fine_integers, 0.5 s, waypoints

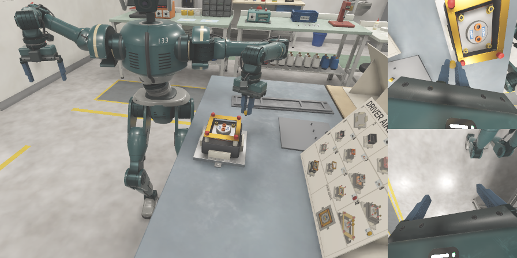R 250 -379 235, 0 0 -100, -18 98 0, 110. L 311 394 148, 1 1 -100, -60 -80 -2, 14. Base. Camera 1126 229 604, -83 -3 -56, -5 100 1
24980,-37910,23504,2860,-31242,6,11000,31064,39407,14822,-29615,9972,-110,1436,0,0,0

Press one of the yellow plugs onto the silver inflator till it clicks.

24979,-37919,23491,2861,-31244,-2,11000,32654,31429,13639,-29944,9356,-222,8,-1,5,0
